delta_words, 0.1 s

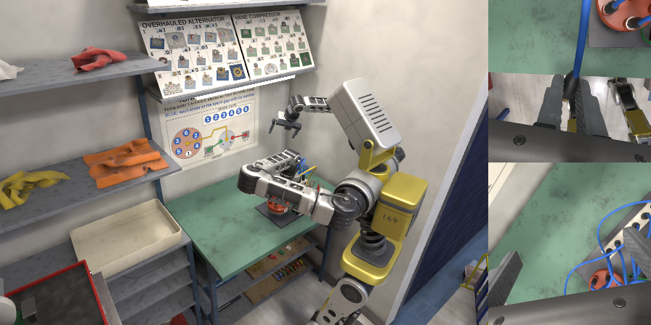R 184 658 1371, -23 88 41, 97 24 3, 110. L 160 829 1075, -13 99 3, 91 11 40, 14. Base. Camera 1043, 0 52 86, 100 1 0

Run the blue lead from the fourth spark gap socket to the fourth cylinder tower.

L right 34 up 19 away 17 tipaway 9 ccw 5 tipleft 1 close 14 B500500500
